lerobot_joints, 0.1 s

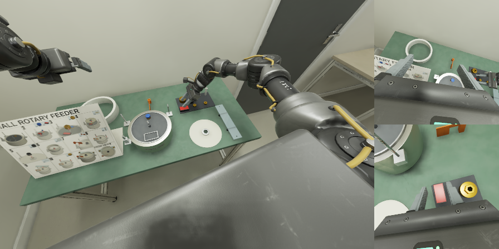R joints 77 35 -100 62 -44 28 -136, 647 -235 880, 11 61 -79, 98 -18 0, 47. L joints 138 24 -124 119 -57 -16 -2, 604 180 1233, 74 -4 -67, -5 -100 0, 110. Torso joints 790. Base. Camera 116 -28 1473, 51 -22 -83, -40 -92 0
{"right_j1.pos": 77.2, "right_j2.pos": 35.0, "right_j3.pos": -100.5, "right_j4.pos": 61.8, "right_j5.pos": -43.7, "right_j6.pos": 28.3, "right_j7.pos": -136.0, "right_grip.pos": 43, "left_j1.pos": 137.7, "left_j2.pos": 23.8, "left_j3.pos": -124.2, "left_j4.pos": 119.4, "left_j5.pos": -57.2, "left_j6.pos": -16.3, "left_j7.pos": -1.5, "left_grip.pos": 100, "t1.pos": 789.8, "forward.pos": 0.0, "left.pos": 0.0, "turn_left.pos": 0.0}

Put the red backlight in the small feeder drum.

{"right_j1.pos": 76.2, "right_j2.pos": 34.4, "right_j3.pos": -101.2, "right_j4.pos": 59.4, "right_j5.pos": -43.0, "right_j6.pos": 29.5, "right_j7.pos": -137.2, "right_grip.pos": 43, "left_j1.pos": 137.7, "left_j2.pos": 23.8, "left_j3.pos": -124.1, "left_j4.pos": 119.5, "left_j5.pos": -57.3, "left_j6.pos": -16.3, "left_j7.pos": -1.5, "left_grip.pos": 100, "t1.pos": 789.8, "forward.pos": 0.0, "left.pos": 0.0, "turn_left.pos": 0.0}
